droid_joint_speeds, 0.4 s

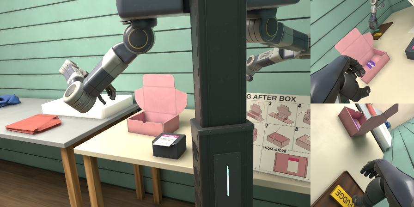R joints 62 71 -103 72 108 -43 -77, 550 -283 137, 24 -8 -97, 36 93 1, 62, tips 15 8 124, 21 85 125, 4 85 126, -12 86 122, -28 88 109. L joints 82 53 -62 76 97 -92 -71, 435 381 235, 7 -24 -97, -50 83 -24, 35, tips 15 -22 124, 21 -72 125, 4 -72 125, -12 -72 121, -27 -74 109. Torso joints 679. Base. Camera -869 241 532, 97 -6 -25, -9 -99 -8

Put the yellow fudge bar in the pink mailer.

[-0.09, -0.01, -0.01, -0.34, 0.10, 0.12, 0.08, 0.35, 0.000, 0.000, 0.000, 0.000, 0.000, 0.000, 0.000, 0.000, 0.000, 0.000, 0.000, 0.000, 0.000, 0.000, 0.000, 0.00, 0.00, 0.00, 0.00, 0.00, 0.00, 0.00, 0.64, 0.000, 0.000, 0.000, 0.000, 0.000, 0.000, 0.000, 0.000, 0.000, 0.000, 0.000, 0.000, 0.000, 0.000, 0.000, -0.002, 0.000, 0.000, 0.000]
